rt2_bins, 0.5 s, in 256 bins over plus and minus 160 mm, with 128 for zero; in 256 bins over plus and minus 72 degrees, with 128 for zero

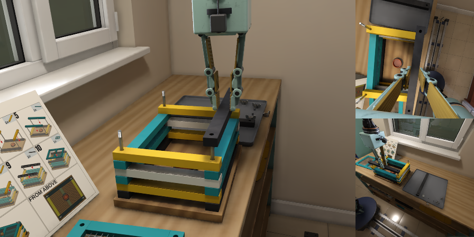R 556 -165 223, -1 -3 -100, -85 -53 3, 29. Base. Camera 31 433 492, 71 -60 -37, -66 -75 -5

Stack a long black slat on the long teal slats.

0 127 128 120 127 127 128 238 128 128 128
